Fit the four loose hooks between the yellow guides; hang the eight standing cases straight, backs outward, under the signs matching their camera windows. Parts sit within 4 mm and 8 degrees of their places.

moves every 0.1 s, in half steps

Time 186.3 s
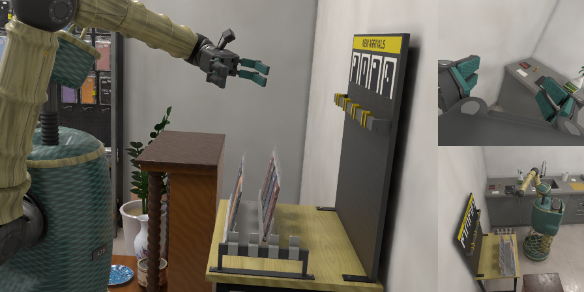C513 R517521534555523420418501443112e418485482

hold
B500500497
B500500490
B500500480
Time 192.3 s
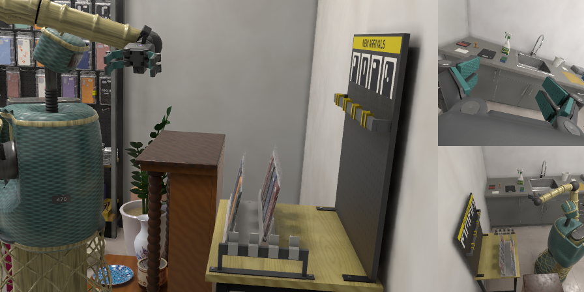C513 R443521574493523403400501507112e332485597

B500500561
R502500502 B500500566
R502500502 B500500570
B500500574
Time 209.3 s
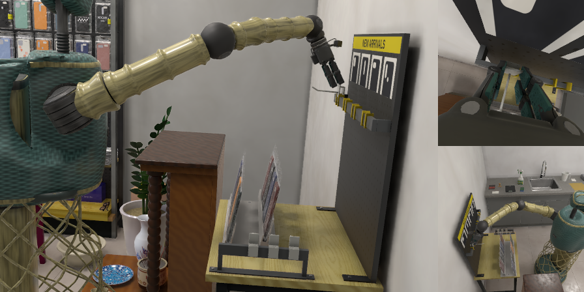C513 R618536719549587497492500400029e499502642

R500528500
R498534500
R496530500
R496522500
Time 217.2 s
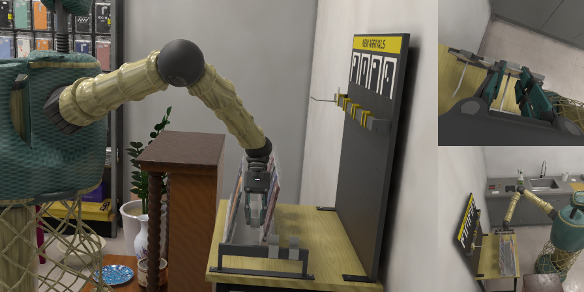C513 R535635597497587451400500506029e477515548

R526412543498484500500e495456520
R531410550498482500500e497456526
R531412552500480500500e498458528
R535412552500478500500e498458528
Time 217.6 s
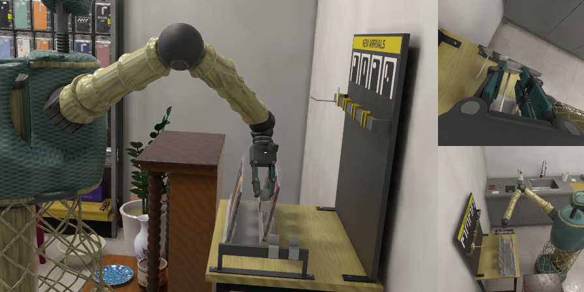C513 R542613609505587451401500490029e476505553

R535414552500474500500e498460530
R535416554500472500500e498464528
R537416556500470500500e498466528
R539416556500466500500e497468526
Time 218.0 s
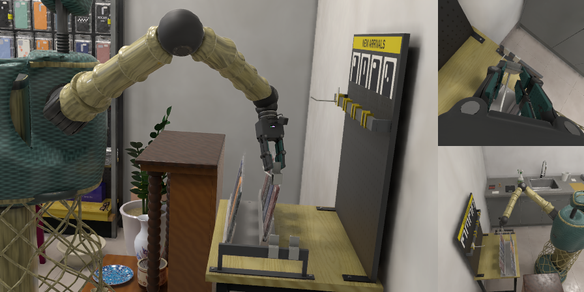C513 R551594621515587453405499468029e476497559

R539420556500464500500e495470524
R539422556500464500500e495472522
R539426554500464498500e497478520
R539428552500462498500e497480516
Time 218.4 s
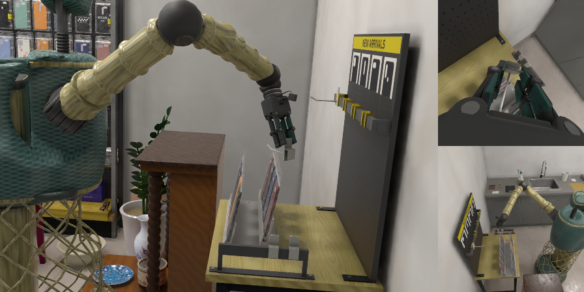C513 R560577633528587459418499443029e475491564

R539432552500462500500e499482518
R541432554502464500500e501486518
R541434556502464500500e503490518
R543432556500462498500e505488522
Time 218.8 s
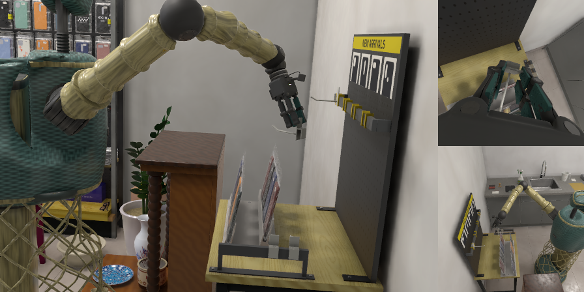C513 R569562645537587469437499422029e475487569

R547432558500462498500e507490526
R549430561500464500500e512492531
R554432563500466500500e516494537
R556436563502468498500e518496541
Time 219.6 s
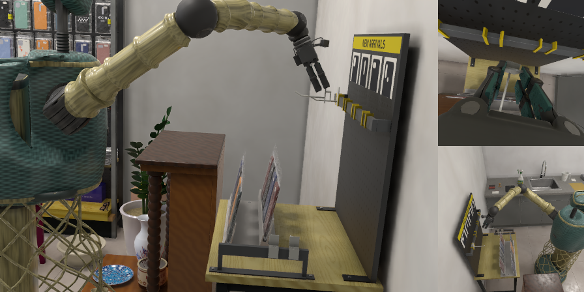C513 R593536671547588489477499403029e484485589

R577462554502480498500
R580476544500484498500e538528570
R568490530500488498500
R549502515500492498500
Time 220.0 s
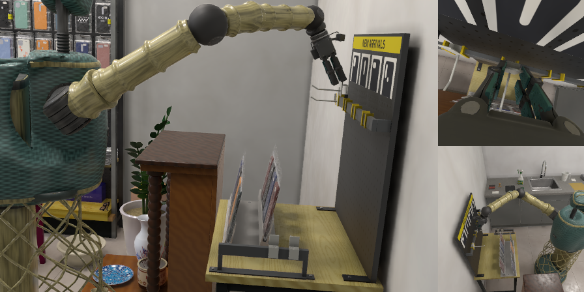C513 R610530681548588495491500400029e492490604

R526502505
R508500502
hold
R498500500
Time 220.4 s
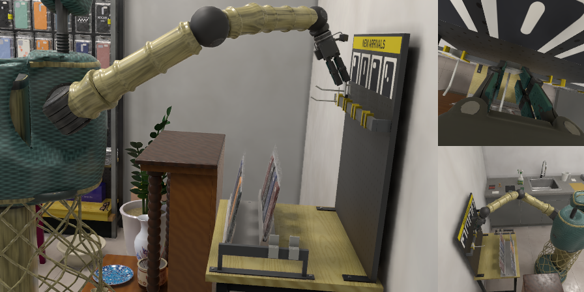C513 R613530682548587496492500400029e493492607

hold
R498504500
R498514500500498498500
R500520502
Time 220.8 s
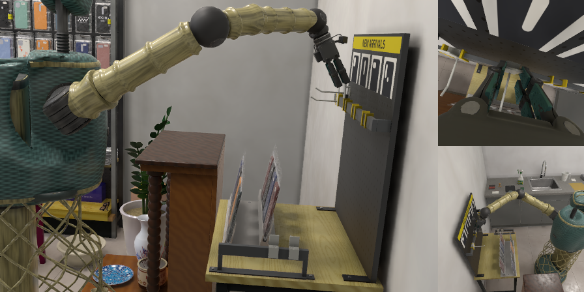C513 R613532682549587496493500400029e493492606

R502520500
R506516500
R510510499
R510506499
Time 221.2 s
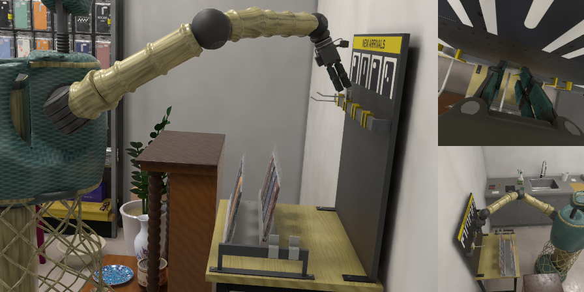C513 R614535681549587496493500400029e494493606

R504510500
R500522502
R498534500e505514488
R496534500e505514486
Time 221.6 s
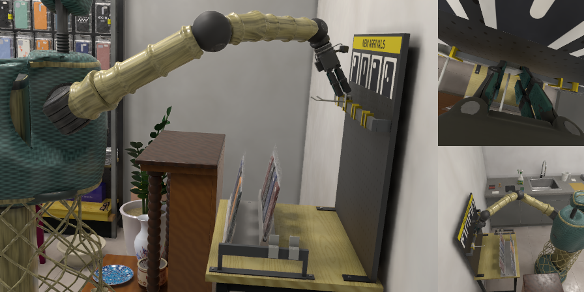C513 R614540681549587496493500400029e495495605

R496528500
R496516502
hold
hold
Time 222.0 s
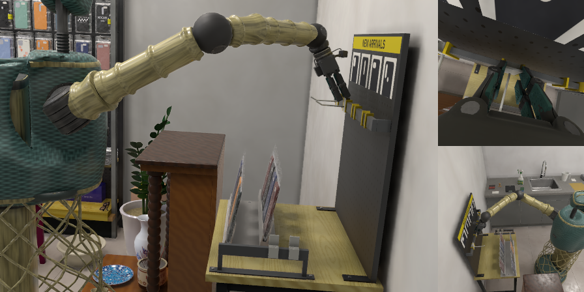C513 R614544681550587496493500400029e495496604

hold
hold
R498498500500500500514
hold
hold
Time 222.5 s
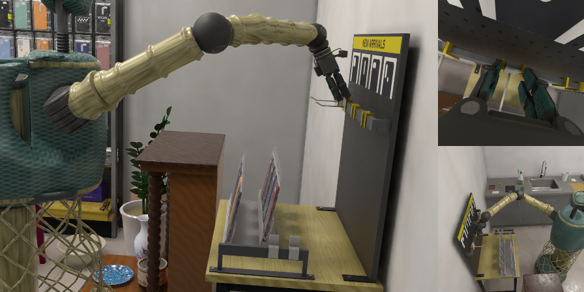C513 R614544681550587496493500400043e495496604

R500500502
R498494502
R494482502
R480470493500502500500
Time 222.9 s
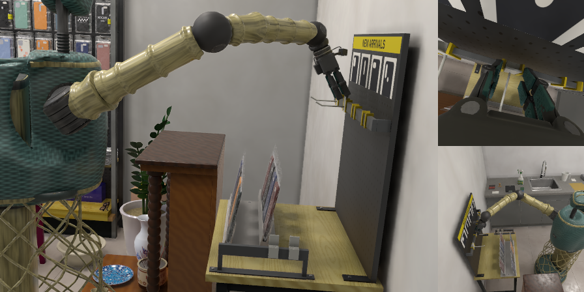C513 R613542681549587496492500400043e495495604

R461468478500506500500
R446482457500512500500e471478443
R437508437500516500500
R438534425500520502500
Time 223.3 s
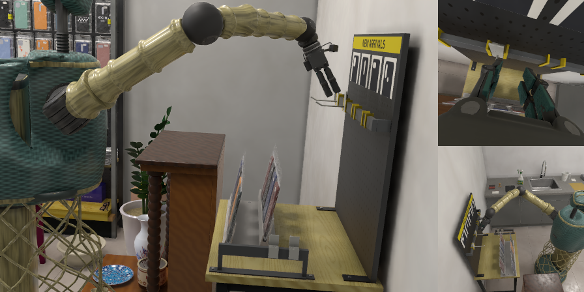C513 R601541670549587491483500402043e488490593

R440544425500522502500e468494426
R440548429500524502500e472502431
R442552425500528502500e471502438
R444556423500532502500e473502445
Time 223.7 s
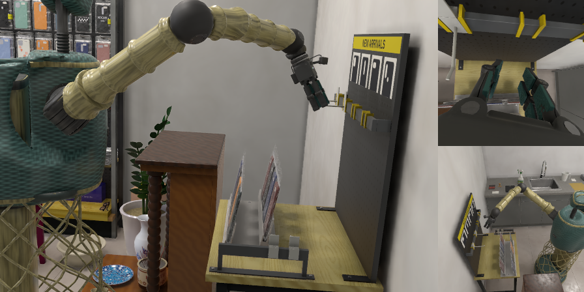C513 R588551654547587482464501407043e481489577

R446556427500536502500e477504453
R450558431500538502500e482506461
R452562434500538504500e486510467
R457560438500538504500e490512472
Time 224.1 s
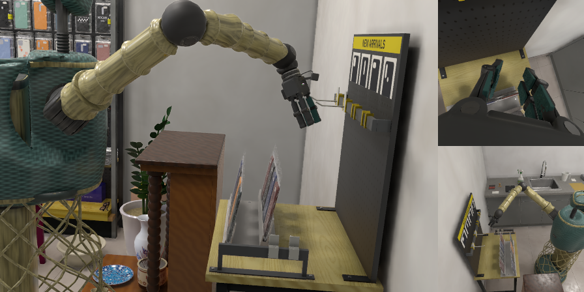C513 R579563640541587473443501418043e477491567

R461558442500538502500e493512476
R463558444500538502500e495512478
R463558446500538502500e497514480
R463560448500538502500e499516480
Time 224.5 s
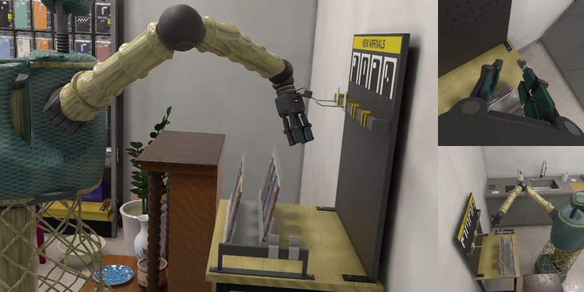C513 R569577626529588462419501441043e475494562

R463564448500538502500e501518482
R465566448500536502500e501522482
R465570448500536502500e501526478
R465574448500536500500e503530478
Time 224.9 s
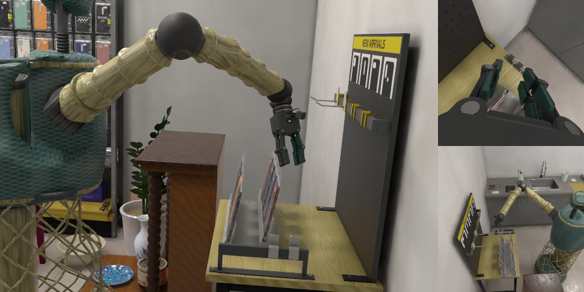C513 R561592614517588456406501466043e475499557

R465580448500536500500e505532478
R465586448500534502500e505536476
R469586452500530502500e505536478
R471590453500526500500e507540482
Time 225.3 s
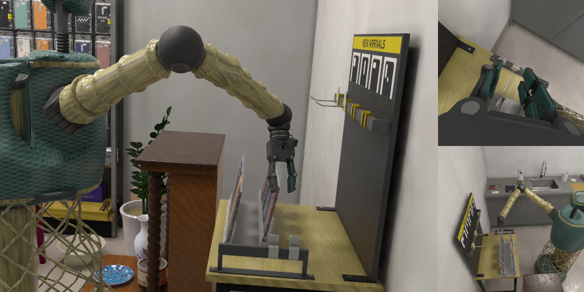C513 R554612602505588453401500490043e477507552

R474590459500522500500e509540483
R478590467500520500500e513540489
R485586475500518500500e518538499
R491572484500514500500e516532501
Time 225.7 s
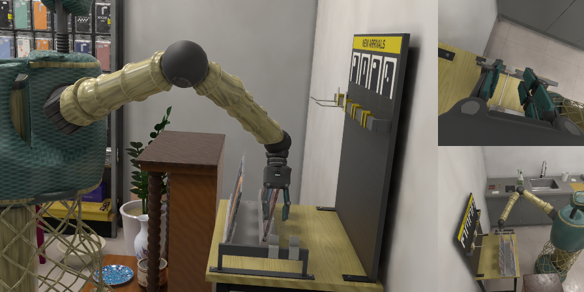C513 R550632595498588453400500505043e480515550

R494548494500508500500
R496524498502504500500
hold
R498498502500500500500
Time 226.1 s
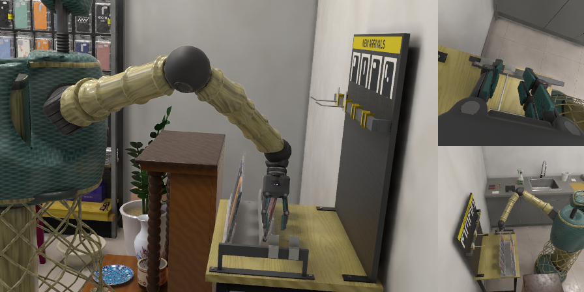C513 R550637595496588453400500508043e481519550

R500498502
hold
hold
R498508500
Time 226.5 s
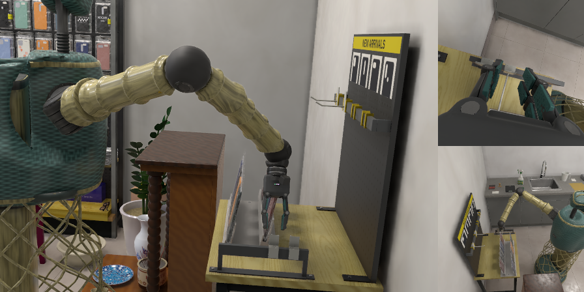C513 R550637595496588453400500508043e482518551

R500520502
R500532502
R500538502500498500500
R498536500e510520503
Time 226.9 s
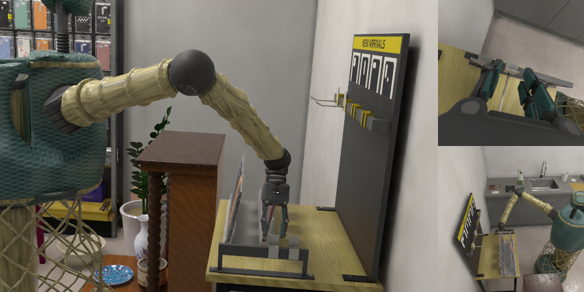C513 R550644595496588453400500507043e484521553

R498526500
hold
R500502502
hold
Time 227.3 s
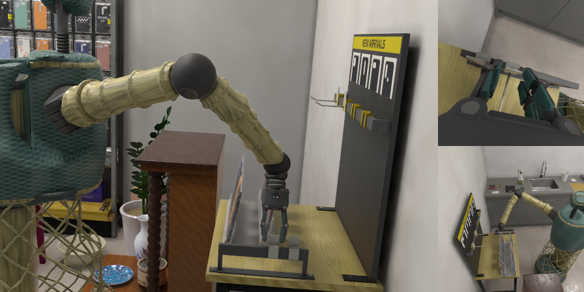C513 R550647595497588453400500507043e485523553

R498498502500500500477
hold
hold
hold
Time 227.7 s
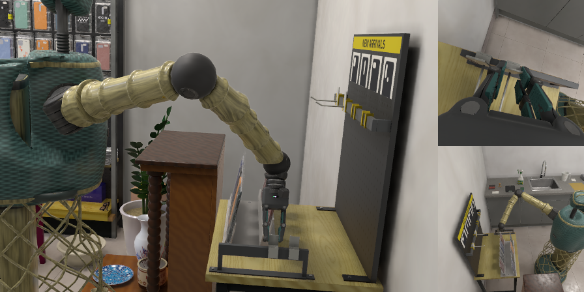C513 R550647595497588453400500507029e485523553

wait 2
R500492500
R500480502
R500462502
R498442502e481478487
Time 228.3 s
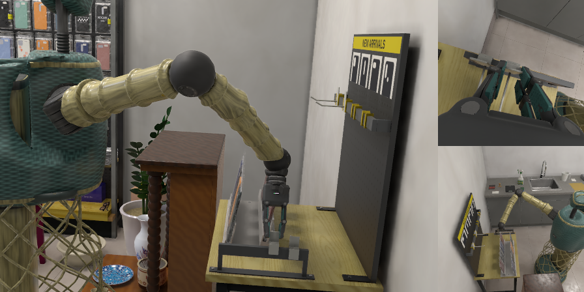C513 R550644595497588453400500507029e484521552

R500422504500496500500e475474481
R504410508500488500500e471464484
R511402513498482500500e473458491
R515400519498478500500e476458497
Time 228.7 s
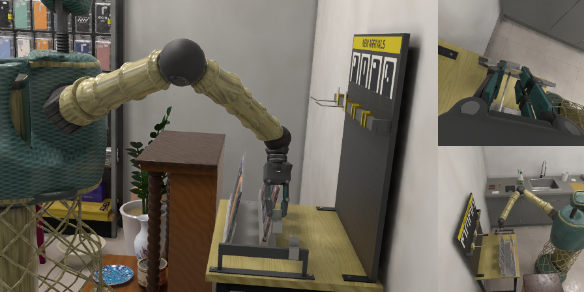C513 R551627596500589454400500500029e477513548

R521398523500476500500e478460501
R523400525500472502500e478462501
R525402527498468500500e482466503
R530406528498468500500e484468505
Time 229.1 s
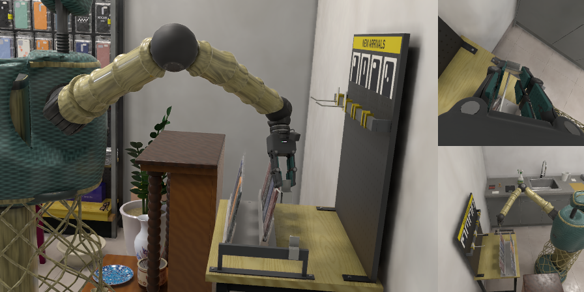C513 R556604601509589454402500480029e472505548

R530412528500466500500e484470505
R530416528500464500500e484474503
R528422529500464500500e486480501
R530426528500464500500e488482501
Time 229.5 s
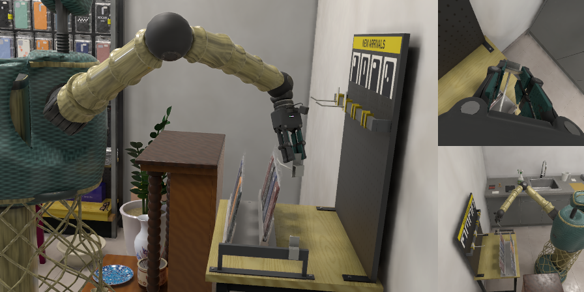C513 R562585607520589458411499455029e469499549

R532430528500464500500e490484503
R532430530500464498500e490486503
R530432530500464498500
R532434530500464500500
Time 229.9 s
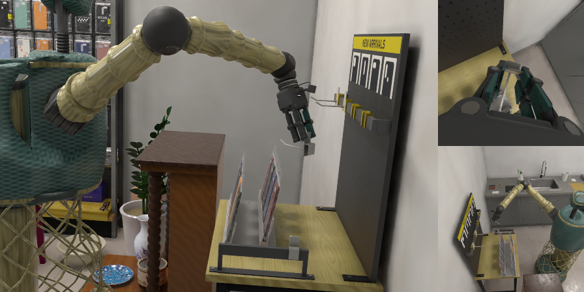C513 R570568614532589467429499429029e467495550

R536432534502462500500
R538432534502464500500e502492508
R540430538500464500500e509494514
R546428542500464500500e513492523
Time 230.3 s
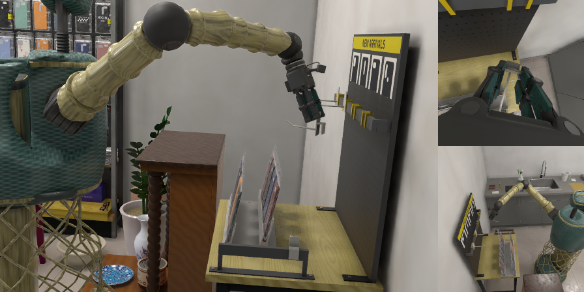C513 R578555620539589476448500414029e468493553

R553426545500464498500e518488533
R557428549500466498500e524488541
R561432553500470498500e531490550
R567440552500474498500e537494560
